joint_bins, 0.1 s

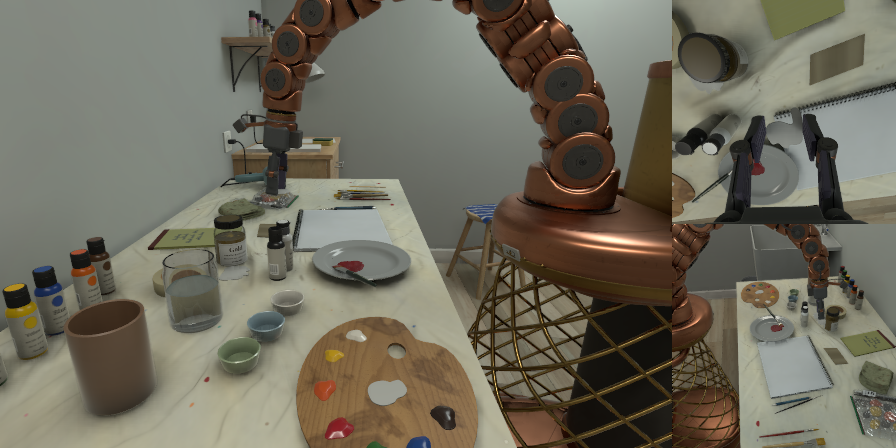R joints 17 13 -10 19 18 18 -5, 649 -71 149, 13 -2 -99, -14 -99 0, 42. Torso joints 557. Camera 464 785 345, 6 -95 -32, -100 -6 -1

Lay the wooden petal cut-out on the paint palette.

120 125 127 132 133 126 131 101 128
